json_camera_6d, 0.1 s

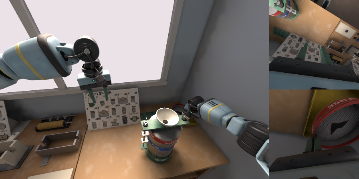R 451 217 761, 26 64 73, -64 -45 62, 4. L -152 41 420, -1 82 57, -93 21 -31, 42. Base. Camera 697, 0 -82 -57
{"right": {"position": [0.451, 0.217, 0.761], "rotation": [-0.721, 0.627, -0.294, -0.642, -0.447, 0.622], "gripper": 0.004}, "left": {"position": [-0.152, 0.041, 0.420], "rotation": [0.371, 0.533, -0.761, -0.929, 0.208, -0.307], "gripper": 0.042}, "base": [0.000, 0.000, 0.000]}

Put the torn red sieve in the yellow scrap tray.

{"right": {"position": [0.454, 0.232, 0.770], "rotation": [-0.722, 0.626, -0.293, -0.642, -0.450, 0.621], "gripper": 0.000}, "left": {"position": [-0.152, 0.041, 0.420], "rotation": [0.371, 0.533, -0.761, -0.929, 0.208, -0.307], "gripper": 0.042}, "base": [0.000, 0.000, 0.000]}
